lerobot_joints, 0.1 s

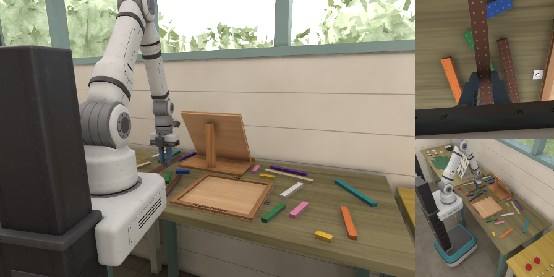R joints -1 31 128 1 21 10, 468 9 82, 0 1 -100, -17 -99 0, 19. Torso joints 565. Base. Camera -539 -412 440, 94 23 -24, 23 -97 -2
{"j1.pos": -1.1, "j2.pos": 31.4, "j3.pos": 127.7, "j4.pos": 0.8, "j5.pos": 21.0, "j6.pos": 10.0, "grip.pos": 18, "t1.pos": 565.2, "forward.pos": 0.0, "left.pos": 0.0, "turn_left.pos": 0.0}

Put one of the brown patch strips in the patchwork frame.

{"j1.pos": 5.2, "j2.pos": 27.2, "j3.pos": 130.9, "j4.pos": -0.1, "j5.pos": 21.7, "j6.pos": 5.1, "grip.pos": 0, "t1.pos": 565.2, "forward.pos": 0.1, "left.pos": 0.0, "turn_left.pos": 0.0}
